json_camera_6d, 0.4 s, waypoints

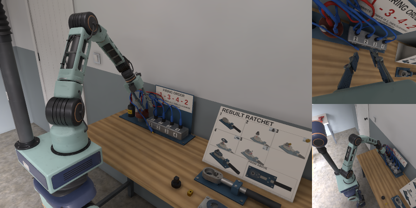R -59 6 1357, 44 78 44, 89 -31 -34, 43. Base. Camera 737, 1 -92 -40
{"arm": {"position": [-0.059, 0.006, 1.357], "rotation": [0.133, -0.539, 0.832, 0.886, -0.311, -0.343], "gripper": 0.043}, "base": [0.000, 0.000, 0.000]}

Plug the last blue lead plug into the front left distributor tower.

{"arm": {"position": [-0.076, 0.058, 1.349], "rotation": [0.012, -0.263, 0.965, 0.820, -0.550, -0.160], "gripper": 0.048}, "base": [0.000, 0.000, 0.000]}
